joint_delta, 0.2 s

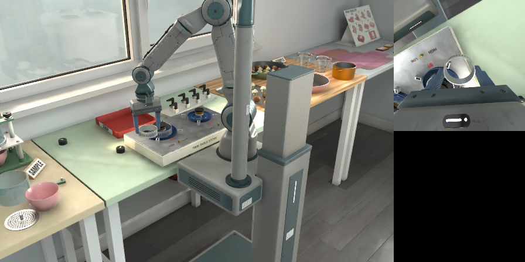R joints -28 7 10 130 -2 43 61, 337 217 132, 0 0 -100, 36 93 0, 74. Torso joints 481. Base. Camera -801 1013 795, 66 -61 -44, -69 -73 -1

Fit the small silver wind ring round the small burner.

R551455464528515516453488 B500500500
